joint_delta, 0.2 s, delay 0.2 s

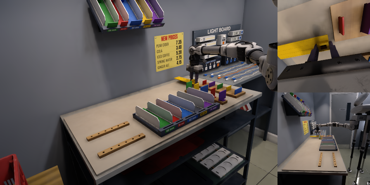R joints 47 95 -99 50 -81 85 93, 877 -255 52, 2 0 -100, -100 -1 -2, 34. Torso joints 638. Base. Camera -8 740 484, 81 -47 -36, -53 -84 -9

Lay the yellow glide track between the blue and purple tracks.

R537546534627517533333466
